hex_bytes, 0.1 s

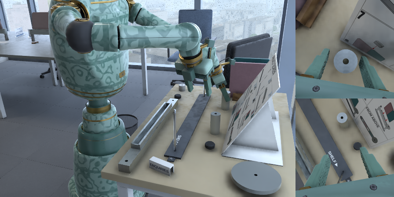R 157 337 875, 25 91 32, 78 1 -63, 58. L 334 493 1189, 42 91 -1, -6 2 -100, 58. Base. Camera 559, -2 38 92, 100 4 0

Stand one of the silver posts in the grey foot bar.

80080080080080080078B800800800800800800780800800800
